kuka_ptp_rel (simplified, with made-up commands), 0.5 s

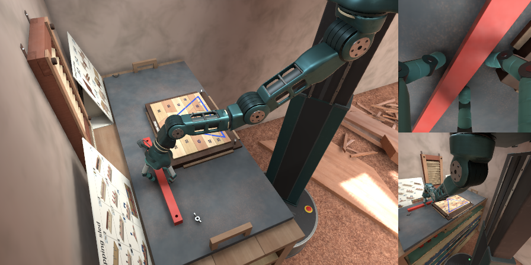R joints 45 46 46 7 -53 169, 510 -421 42, 0 0 -100, -80 60 0, 57, tips 0 -37 153, 32 19 152, -32 18 152. Torso joints 748. Base. Camera 937 -16 872, -60 -34 -72, -50 87 1

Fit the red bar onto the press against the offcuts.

PTP_REL {A1 0.04, A2 0.28, A3 -0.82, A4 0.08, A5 0.51, A6 -0.12}
GRIP(40.2)
SET_thumb({thumb_x 0.0, thumb_y 10.8, thumb_z 0.0})
SET_index({index_x -8.7, index_y -5.1, index_z 0.1})
SET_middle({middle_x 8.9, middle_y -5.3, middle_z 0.0})
